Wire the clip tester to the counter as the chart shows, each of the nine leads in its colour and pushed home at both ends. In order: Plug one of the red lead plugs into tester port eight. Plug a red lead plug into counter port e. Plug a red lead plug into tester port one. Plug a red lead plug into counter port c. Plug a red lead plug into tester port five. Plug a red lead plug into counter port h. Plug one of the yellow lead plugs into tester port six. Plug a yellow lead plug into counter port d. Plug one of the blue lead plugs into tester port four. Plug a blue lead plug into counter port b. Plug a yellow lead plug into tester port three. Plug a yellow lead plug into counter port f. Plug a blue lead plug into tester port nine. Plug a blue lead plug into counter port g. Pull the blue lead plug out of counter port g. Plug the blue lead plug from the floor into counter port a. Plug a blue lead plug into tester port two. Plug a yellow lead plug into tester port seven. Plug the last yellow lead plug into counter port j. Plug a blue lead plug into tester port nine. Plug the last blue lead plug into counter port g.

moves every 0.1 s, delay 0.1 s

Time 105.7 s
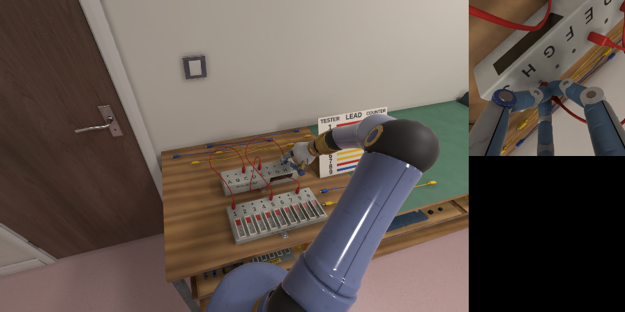C544 R551656406452579539448439560001t500498642i510504645m488504645e567559316 E485544

R499507501
R499509501i469492477m532492477
R499510501500500500500t500503499
hold
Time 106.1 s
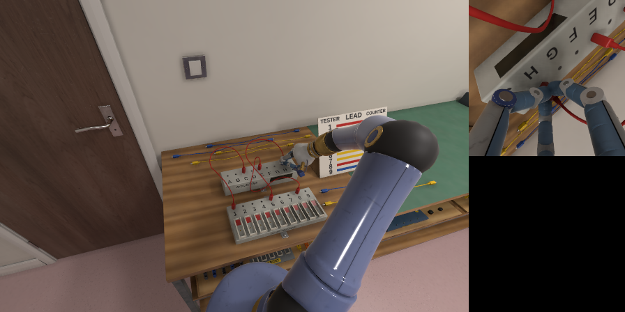C544 R551658406452579539448439560001t500498642i510504645m488504645e567560317 E485544

R499506501m532492477
hold
Rt500502499
Ri477490484m523490484
R498503502t500501500i491498496m509498496
R498501502t500499500i500501500m500501500
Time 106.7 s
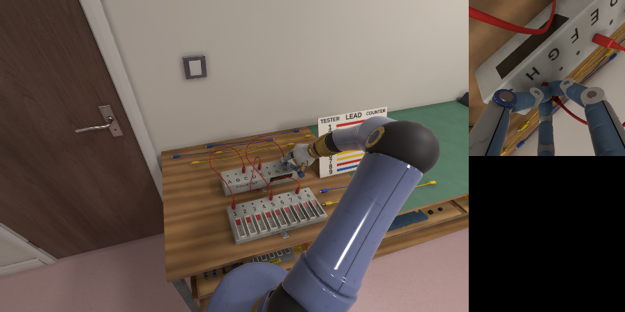C544 R552658406452579539448439560001t500498642i510504644m488505645e568560317 E485544

Rt500499500i501501500m499501500
R498501501t500498500i501501500m499501500
R499500501t500497500i501501500m499501500
R499499501t500490502i504504500m496504500
